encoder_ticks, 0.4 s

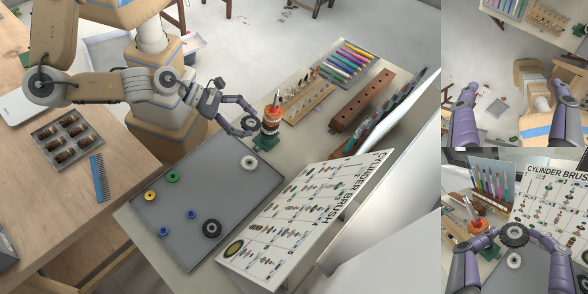R joints 7 55 -21 114 -11 -34 150, 521 -352 208, 90 14 -41, 15 -99 0, 51, tips 0 -35 146, 0 34 146. L joints 148 -1 -146 66 -78 73 -138, 421 213 479, 0 0 -100, 0 -100 0, 126, tips 0 75 146, 0 -74 147. Torso joints 575. Base. Camera 622 -822 804, -20 51 -83, 93 37 1
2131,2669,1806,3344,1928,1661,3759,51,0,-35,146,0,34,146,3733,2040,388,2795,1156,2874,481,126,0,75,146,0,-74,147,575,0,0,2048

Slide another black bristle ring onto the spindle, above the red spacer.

2323,2616,1762,3379,1727,1565,3875,37,0,-25,144,0,20,144,3732,2043,393,2797,1154,2870,482,126,0,75,146,0,-74,147,575,0,0,2048
